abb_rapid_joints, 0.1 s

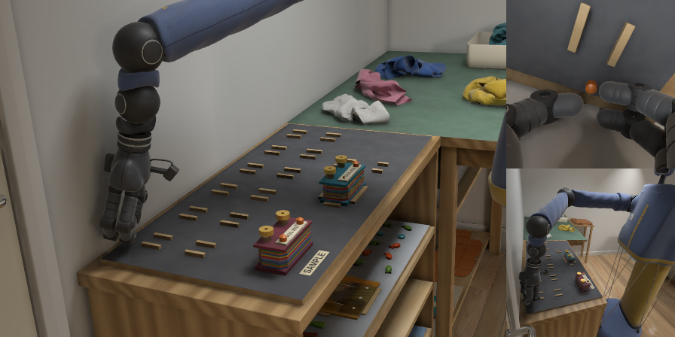R joints 88 -7 -103 72 -69 -7 50, 802 306 29, 19 11 -98, -49 87 0, 14, tips 0 -19 158, 15 17 160, -15 17 160. Torso joints 699. Base. Camera -188 1099 617, 60 -72 -36, -78 -62 -6
MoveAbsJ [88.3,-6.7,-103.4,72.1,-68.8,-7.3,49.6], vmax, fine, tool0;
g_MoveTo 13.7;
Set_thumb [0.0,-18.8,158.2];
Set_index [15.2,17.5,159.9];
Set_middle [-15.2,17.3,160.0];
Set_torso [698.5];
Set_base [0.0,0.0,0.0];

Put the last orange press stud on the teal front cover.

MoveAbsJ [87.7,-6.7,-103.7,72.0,-68.3,-7.8,49.4], vmax, fine, tool0;
Set_thumb [0.0,-18.8,159.2];
Set_index [15.2,16.7,160.0];
Set_middle [-15.2,17.1,160.0];
